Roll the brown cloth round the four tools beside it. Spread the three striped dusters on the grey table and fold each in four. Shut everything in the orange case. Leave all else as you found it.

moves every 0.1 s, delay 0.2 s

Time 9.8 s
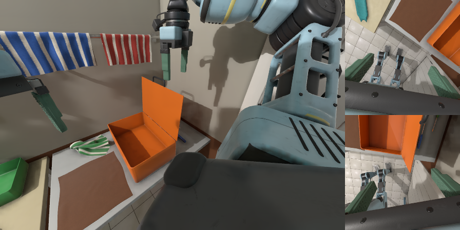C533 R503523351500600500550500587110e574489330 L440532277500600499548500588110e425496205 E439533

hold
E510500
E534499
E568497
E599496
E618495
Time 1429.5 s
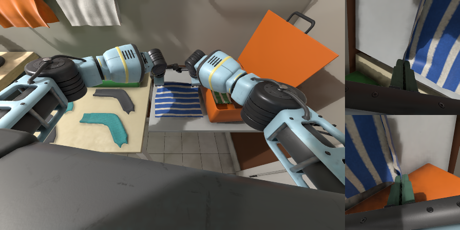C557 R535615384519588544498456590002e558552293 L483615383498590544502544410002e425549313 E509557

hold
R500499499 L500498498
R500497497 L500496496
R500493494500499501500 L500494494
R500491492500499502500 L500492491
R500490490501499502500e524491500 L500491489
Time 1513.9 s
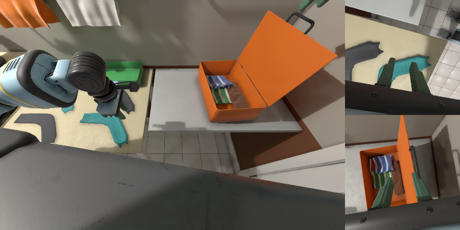C557 R603523364506586550599488509038e609525278 L450595315500599512502512401030e377549288 E509557

R511504503
R507503501
R504501500
hold
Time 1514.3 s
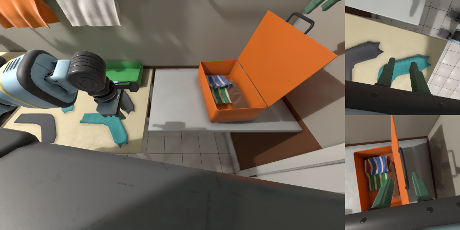C557 R609526365507586550599488508038e610526277 L450595315500599512502512401030e377549288 E509557

hold
hold
hold
R500502501
R500504503500500500497
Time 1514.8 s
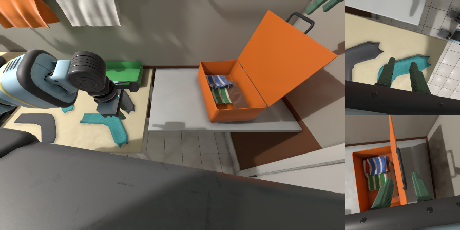C557 R610526365507586550599488508038e610526277 L450595315500599512502512401030e377549288 E509557

R500508505
R500511507500500501496
R500513508
R500513508500499500496
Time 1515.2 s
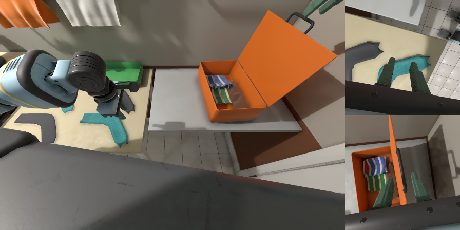C557 R610529367506586550599488508031e610527278 L450595315500599512502512401030e377549288 E509557

R500513508
R500512507
R500508505
R500505503
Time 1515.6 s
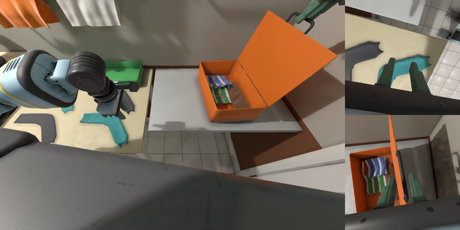C557 R610534370506586550599488509027e609529279 L450595315500599512502512401030e377549288 E509557

R500503502
hold
hold
hold
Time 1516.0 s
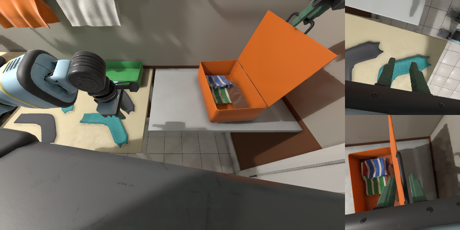C557 R610536372506586550599488509027e608530279 L450595315500599512502512401030e377549288 E509557

R500500500500500500495
hold
R500500500500500500495
hold
R500500500500500500495
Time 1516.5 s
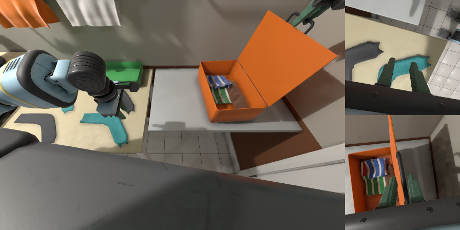C557 R610536372506586550599488509019e608530279 L450595315500599512502512401030e377549288 E509557

hold
R500500500500500500496
hold
R500500500500500500497
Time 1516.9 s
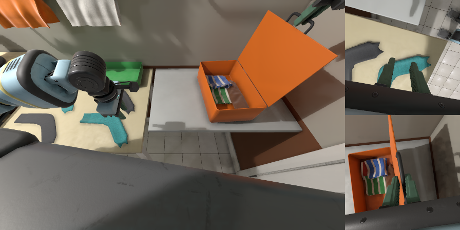C557 R610536372506586550599488509009e608530279 L450595315500599512502512401030e377549288 E509557

hold
hold
hold
hold
hold
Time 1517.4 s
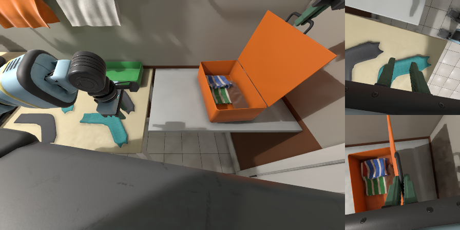C557 R610536372506586550599488508008e608530279 L450595315500599512502512401030e377549288 E509557

R498499499
R495499499
R492499498500499499500
R489499498
R488499497500499499500e502499499
R486499497500499498500
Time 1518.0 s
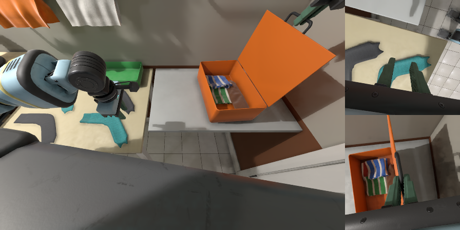C557 R607535371507586551599487508008e608531279 L450595315500599512502512401030e377549288 E509557

R485499497500499498500
R482499497500498498500
R480499497499499498500
R479500497499499497500
